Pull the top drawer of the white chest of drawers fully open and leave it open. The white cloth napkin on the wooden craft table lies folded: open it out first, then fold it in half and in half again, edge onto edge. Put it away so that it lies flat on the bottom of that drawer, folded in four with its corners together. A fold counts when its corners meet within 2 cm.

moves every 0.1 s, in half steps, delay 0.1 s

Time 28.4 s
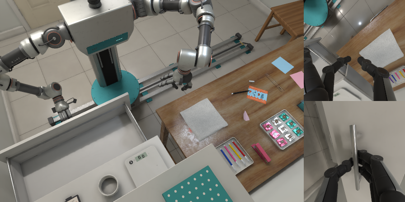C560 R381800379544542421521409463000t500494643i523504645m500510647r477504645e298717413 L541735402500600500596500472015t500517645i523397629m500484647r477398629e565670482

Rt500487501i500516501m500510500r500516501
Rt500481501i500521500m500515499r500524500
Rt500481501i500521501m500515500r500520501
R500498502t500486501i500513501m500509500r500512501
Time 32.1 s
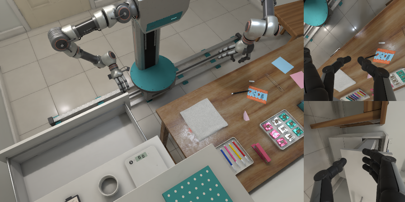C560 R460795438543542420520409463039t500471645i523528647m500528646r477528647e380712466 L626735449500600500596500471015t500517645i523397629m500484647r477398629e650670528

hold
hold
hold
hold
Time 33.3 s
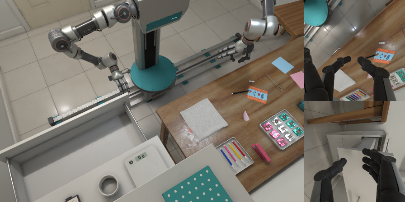C560 R460795432539542418524409465039t500471645i523528647m500528646r477528647e380713464 L626734449500600500596500471015t500517645i523397629m500484647r477398629e650670528

R510488426491510527500
R511486420492510531500
R514484409496508534500
R511480398499510537500m500510503r500507502e522512468
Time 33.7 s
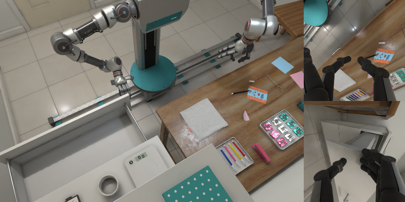C560 R463793418526543414540414469032t500471645i523527646m500520644r477522645e383717461 L626734449500600500596500471015t500517645i523397629m500484647r477398629e650670528

R507472395503510540500m500512504r500509503e526502461
R503464398506506541500m500513504r500511503
R503458406512504542500i500499501m500514504r500513503
R508456416517500541500i500493500m500514503r500513502
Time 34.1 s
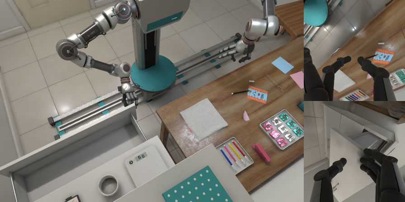C560 R471789401514552416565431468034t500471645i523534647m500523646r477522646e389719453 L627735449500600500596500472015t500517645i523397629m500484647r477398629e650670528

R520452427521492540500i500486499m500512502
R533448442523484539500i500481498m500511501r500514502e536476455
R546444464526474535500i500477497r500516502
R558444483528464536500i500478496r500516502
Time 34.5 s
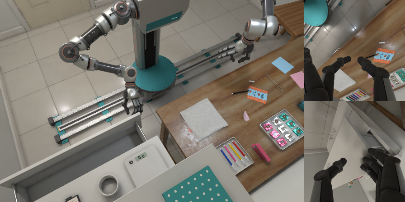C560 R476781389503566425587461469042t500471645i523540648m500530648r477523646e395717445 L625734449500600500596500471015t500517645i523397629m500484647r477398629e650670528

R567442502531454534500i500496499m500504500r500517502
R568442515531448532500i500504501m500499500r500518503
R562442526528444530500i500507501m500494499r500504500e535456467
R553438536524442527500i500505501m500492499r500493499e530452472
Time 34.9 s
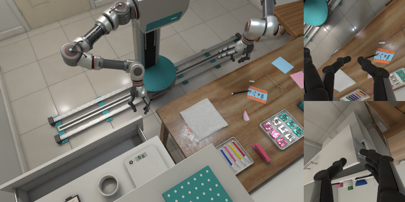C560 R490769389506582443599490496048t500471645i523523646m500536648r477537648e403711437 L626735449500600500596500471015t500517645i523397629m500484647r477398629e650670528

R547440544523442524500r500490499e526452480
R541444549521444522500m500496499r500492499e523454483
R536448548518446517500e519460488
R530454546515452514500e519466490
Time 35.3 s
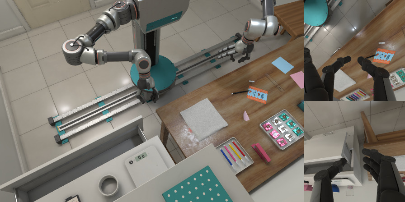C560 R500756399511591461592506538041t500471645i523528647m500529647r477530647e409700433 L626734449500600500596500471015t500517645i523397629m500484647r477398629e650670528

R522460545513458514500e516466492
R515468539512464511500e514470495
R511476530509472506500e509480498
R507484520505480503500e506486499
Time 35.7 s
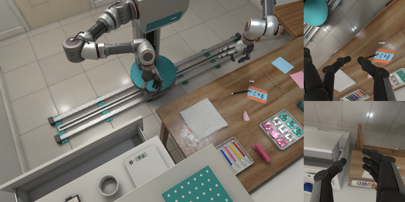C560 R505747409512596473574509567040t500471645i523528647m500528646r477528647e413693431 L626734449500600500596500471015t500517645i523397629m500484647r477398629e650670528

R503490511503490503500
hold
hold
R500500500500500500500
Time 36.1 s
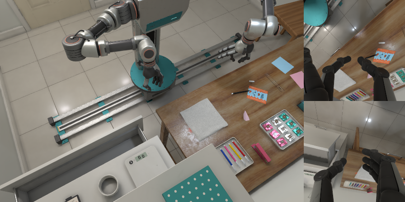C560 R506745412512597477567509574040t500471645i523528647m500528646r477528647e413691431 L626734449500600500596500471015t500517645i523397629m500484647r477398629e650670528

hold
Rt500499500i500501500
Rt500493502i500511502m500506502r500510502
Rt500478505i500531502m500521504r500531502
Rt500463502i500561491m500536502r500560492
Rt500463499i500557486m500539498r500558486
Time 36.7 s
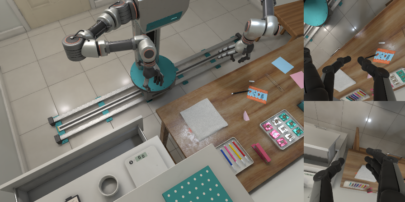C560 R506745412513597477567509574061t500460648i523545650m500539650r477545650e413691431 L626734449500600500596500471015t500517645i523397629m500484647r477398629e650670528

Rt500470496i500540485m500528496r500543482
Rt500482496i500518490r500522486
Ri500510493r500511492
Ri500508493
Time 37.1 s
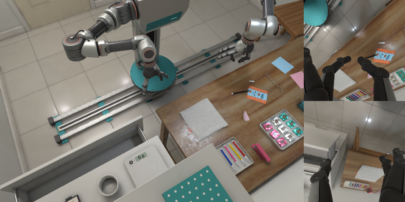C560 R506745412512597477567509574126t500427646i523596635m500573647r477598633e413691431 L626734449500600500596500471015t500517645i523397629m500484647r477398629e650670528

R500500498500498500500t500501499i500506495m500497500r500503497 L497502497
R501502494500494502500t500507499m500491500 L483508485
R500502490501488502500t500511500m500488500r500501499 L466516469
R501504486501482504500t500511500m500489500 L453522456499500498500
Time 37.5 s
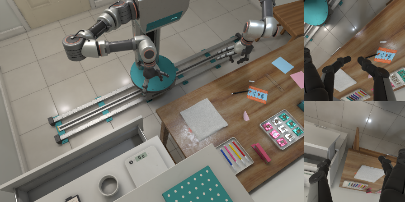C560 R507745411512597478564509576120t500430645i523603629m500567647r477602630e414691431 L623736447500600500596500472015t500517645i523397629m500484647r477398629e649670526

R502506482499478506500t500509500m500489500 L441528446
R503506480499476506500t500507500m500489500 L434532441499498498500
R505506479501474506500t500506500m500489500 L431532438499498498500
R504508476501472506500t500506499m500489499 L429532435499500498500
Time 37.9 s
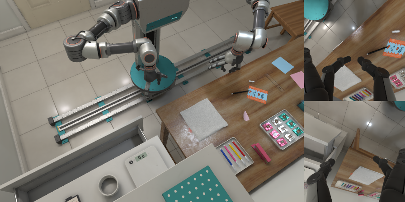C560 R507746407512597480550512586096t500440646i523603629m500554647r477603629e415691430 L611742434502600500596498472015t500517645i523397629m500484647r477398629e641673513

R503508478501472506500t500507499m500489500 L429534435499500498500
R503506480501472506500t500508499m500488500 L429534437497500497500
R505506479499474506500t500508499m500488500 L429532437497500497500
R505506481499476506500t500509500m500488500 L433534438499500498500
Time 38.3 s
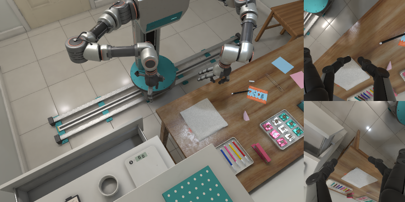C560 R508748403511598483530513595076t500448645i523603629m500541647r477603629e417692429 L595749420504600499596496472015t500517645i523397629m500484647r477398629e626679498

R502506482501478506500t500509500m500489500 L438534441499500498500
R502504484501480506500t500509500m500495500e509492496 L447536450
R503504486499482504500t500509500m500495500 L455536458
R503502488499484504500t500510500 L465538467496500499500
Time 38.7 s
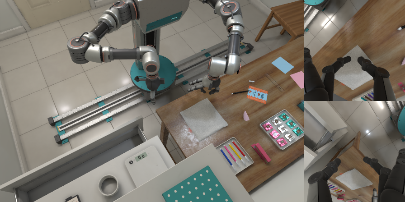C560 R509749399509598484513514598056t500457645i523603629m500530647r477603629e420691428 L582757408505600500596495473015t500517645i523397629m500484647r477398629e609688487

R502504490499488504500t500512500m500498500 L474536473
R502502490500490502500t500504500m500493499 L482532479
R501502494500492502500t500515497i500496504m500476492r500496504 L487526485
Rt500503500i500499500m500501500r500500501 L494514492
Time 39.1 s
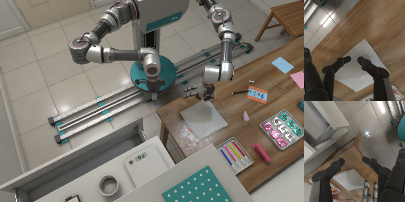C560 R509749396509598485504515599042t500466645i523603629m500526646r477603629e421691427 L577764402505600498596494473015t500517645i523397629m500484647r477398629e599696483

R500500498t500509498i500499501m500494498r500499501
Rt500499501i500502498m500513504r500501499
R500500500m500508502
R496500499500498500500t500497501m500509502r500502498
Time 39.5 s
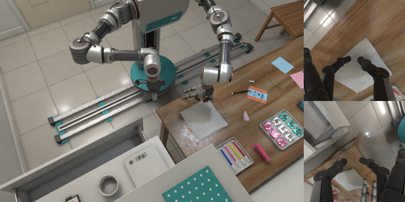C560 R510749396508598485503515599032t500472644i523602630m500522645r477601631e421691427 L577766402506600498596494473015t500517645i523397629m500484647r477398629e597697482

R481504485502494500500t500492501m500510501
R466508471503490503500t500489500m500512500r500503497
R450514459505486505500
R440516450507482506500
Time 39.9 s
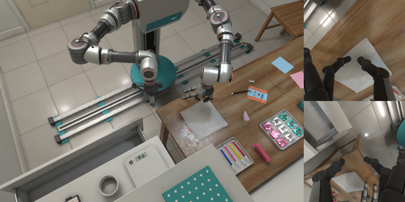C560 R504751392508599487497513599051t500465645i523602629m500534647r477600631e419692428 L577765402506600498596494473015t500517645i523397629m500484647r477398629e597697482

R431516444509480506500t500497500
R428518441509480506500e486506507
R428520441508480508500e490502506
R428524441506480508500e495502503
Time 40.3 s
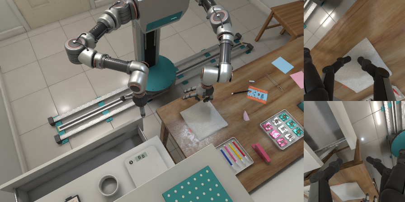C560 R489755380505600495481506598060t500461645i523602629m500538647r477600631e415695430 L577765402506600498596494473015t500517645i523397629m500484647r477398629e597697482

R437532447507480506500e503510497
R447542456505484505500
R466554471501490504500
R483560485500494502500
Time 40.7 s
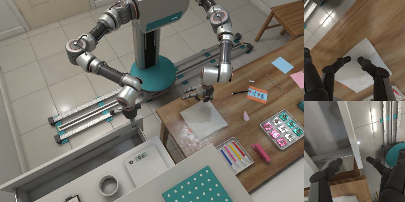C560 R476763369501600500468500595060t500460645i523602629m500538647r477600631e415697429 L577766402506600498596494473015t500517645i523397629m500484647r477398629e597697482

R493556494500498502500 L500500500
R498550500
R500540500
R500530502
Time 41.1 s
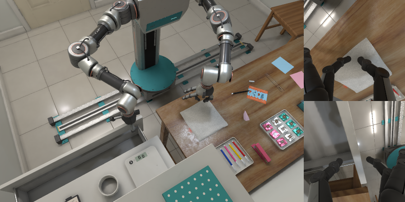C560 R475774368500600500467500594060t500460645i523602629m500538647r477600631e416701428 L577766402506600498596494473015t500517645i523397629m500484647r477398629e597697482

R495518513
R487506528
R478500540
R473498549e455496530
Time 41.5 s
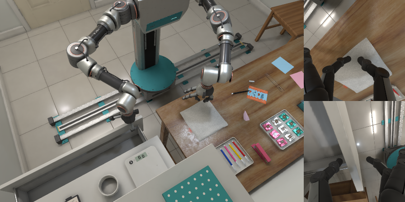C560 R473778372500600500467500594060t500460645i523602629m500538647r477600631e413703430 L577766402506600498596494473015t500517645i523397629m500484647r477398629e597697482

R469498558e447496538
R463500567e444500544
R456502578t500513500
R454500579t500517500
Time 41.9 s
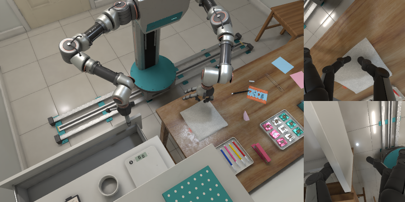C560 R467777383500600499466501594073t500447644i523602629m500538647r477600631e403703437 L577766401505600498596494473015t500517645i523397629m500484647r477398629e597697482

R457500576t500520500
R460502570t500521499
R464502563t500521499
R465500557t500521498
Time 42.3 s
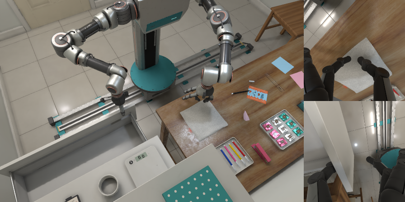C560 R458777398500600499466501594067t500453645i523602629m500538647r477600631e391704448 L577766402505600498596494473015t500517645i523397629m500484647r477398629e597697482

R469500552t500520498
R474502547t500519497
R478500540t500518497
R482500533
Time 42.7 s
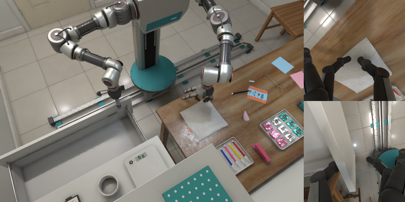C560 R453778407500600499467501594061t500460645i523602629m500538647r477600631e384706457 L577766402505600498596494473015t500517645i523397629m500484647r477398629e597697482

R486500523
R489500518
hold
R496500507t500513498
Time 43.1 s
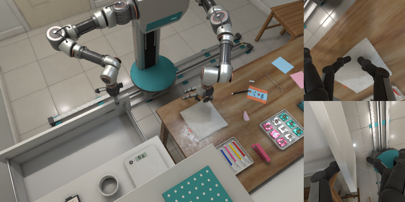C560 R450778412500600499467501594058t500463645i523602629m500538647r477600631e381706462 L577766402506600498596494473015t500517645i523397629m500484647r477398629e597697482

Rt500512498
hold
Rt500511498
R496500509
R493500513t500510498
R492500515t500510498
R493500513
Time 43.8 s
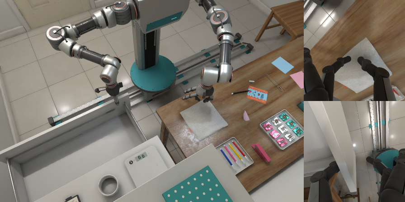C560 R450778412500600499467501594059t500462645i523602629m500538647r477600631e381706462 L577766402506600498596494473015t500517645i523397629m500484647r477398629e597697482

R493500511
R497498505
R503490495
R511478482
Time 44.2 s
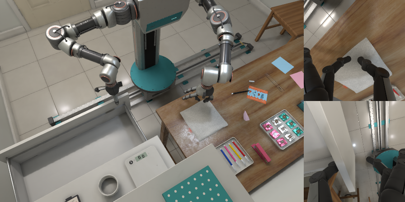C560 R450778413500600500467500594061t500459645i523602629m500538647r477601631e380706463 L577766402506600498596494473015t500517645i523397629m500484647r477398629e597697482

R517454480
R527434484t500507499
R533418490500502500500t500497501
R545414493499504498500t500491502
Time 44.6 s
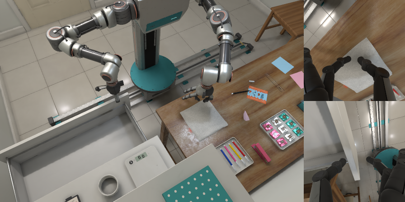C560 R453768410500600500467500594050t500471643i523602629m500538647r477601631e383705459 L576766402506600498596494473015t500517645i523397629m500484647r477398629e597697482

R567432488497510497500t500490502
R588458478495516497500e550472438
R599478473493518494500e560472432
R604486472493518494500e563472435 L500504500
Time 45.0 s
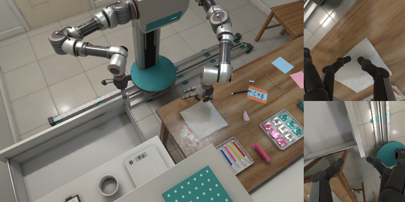C560 R467754407502600497474503597058t500463645i523602629m500538647r477601631e391701449 L576765402506600498596494473015t500517645i523397629m500484647r477398629e597697482

R601492475494520492500 L500518500
R595490474492520492500t500499500 L500530498
R586492476491516494500 L500532498
R579494480493514494500 L500530498
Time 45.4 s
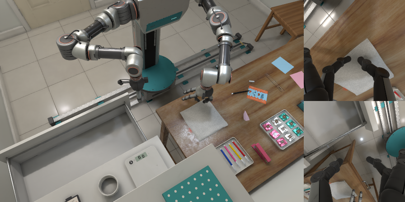C560 R489751401506599491489509599059t500461645i523602629m500538647r477601631e405696436 L577769402506600498596494473015t500517645i523397629m500484647r477398629e597700482

R566494483495512495500 L500522500
R555494485495510495500 L500514500
R544496488495510497500 L500512500
R533498490497508497500 L502514500
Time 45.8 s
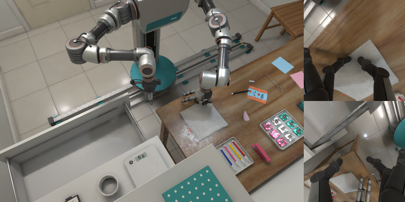C560 R505750398508599487499513599060t500461645i523602629m500538647r477601631e417694428 L577774401506600498596494473015t500517645i523397629m500485646r477398629e596702481

R520500495 L502514499502500500500
hold
Lt500501500m500498502
L502514500m500497502
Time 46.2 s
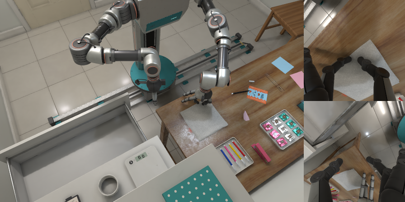C560 R509749397509598485503515599060t500461645i523602629m500538647r477601631e421693426 L577774401505600498596495473014t500517645i523397629m500486645r477398629e595703481

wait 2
Lt500501501m500496503
Lm500495503
R501502496
R501502494
Lm500494503
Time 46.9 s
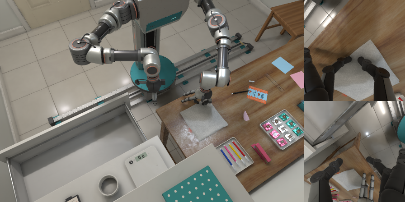C560 R509749397509598485502515599060t500461645i523602629m500538647r477601631e421693427 L576774401505600498596495473014t500517645i523397629m500486646r477398629e596703481

hold
Lm500493504
hold
Lt500522500
Lt500533502
Lt500528502
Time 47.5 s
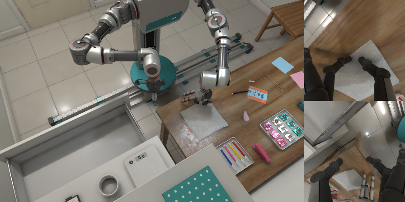C560 R509749396509598485502515599060t500461645i523602629m500538647r477601631e421693426 L576774401505600498596495473020t500524645i523397629m500486646r477398629e596703481

Lt500519502
Lt500512501
Lt500510501
Lt500510501
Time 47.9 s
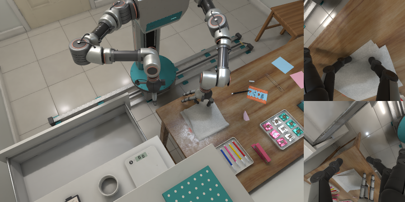C560 R509749396509598485502515599060t500461645i523602629m500538647r477601631e421693426 L576774402505600498596495473044t500548648i523397629m500486646r477398629e596703481

Lt500510500
Lt500510500
Lt500510499
Lt500509499
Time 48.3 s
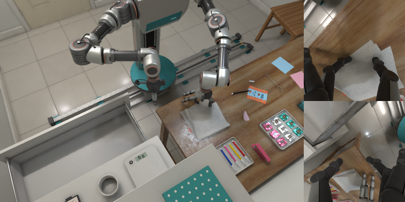C560 R509749396509598485502515599060t500461645i523602629m500538647r477601631e421693426 L576774402505600498596495473054t500558648i523397629m500486646r477398629e596703481

Lt500509499
Lt500509499
Lt500509498
L502512500499500494500t500509497
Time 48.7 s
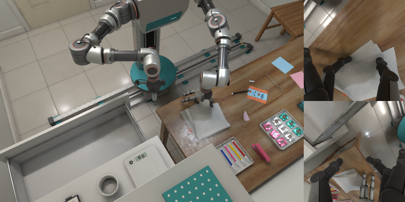C560 R509749396509598485502515599060t500461645i523602629m500538647r477601631e421693426 L576774402505600498596495473065t500568647i523397629m500486646r477398629e596703481

L500510500497500487500t500507498
L500510500496500484500
L500508500496500483500
L500508500496500484500
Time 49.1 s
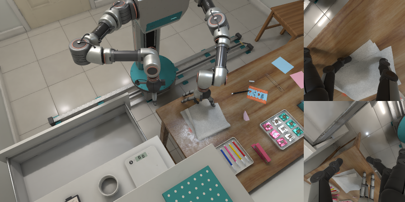C560 R509749396509598485502515599060t500461645i523602629m500538647r477601631e421693426 L576773402513599496595487473073t500576645i523397629m500485646r477398629e595701481

hold
hold
Lt500495500
hold
Lt500476506
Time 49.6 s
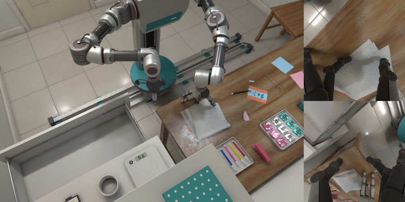C560 R509749396509598485502515599060t500461645i523602629m500538647r477601631e421693426 L576773402518598494595481473073t500576645i523397629m500485647r477398629e594699481

Lt500459507
Lt500459505
Lt500466500
Lt500477496
